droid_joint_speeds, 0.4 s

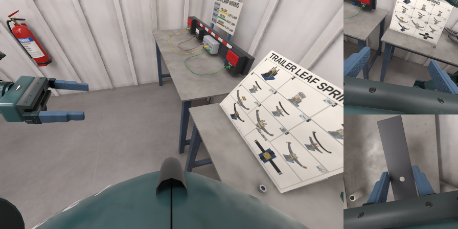R joints 51 75 -39 44 -86 78 -57, 450 -684 103, 40 14 -91, 34 -94 0, 44. L joints 6 43 25 126 -69 85 -33, 362 230 258, 30 -89 -34, -94 -33 4, 110. Torso joints 407. Base. Head 0 48. Camera 108 -1 483, 67 0 -74, 0 -100 0

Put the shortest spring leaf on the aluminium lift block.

[-0.03, 0.02, 0.01, 0.03, 0.03, -0.01, 0.01, 0.69, -0.01, 0.00, 0.01, 0.02, 0.00, 0.00, 0.01, 0.00, 0.000, -0.009, -0.003, -0.006, 0.00, 0.00]
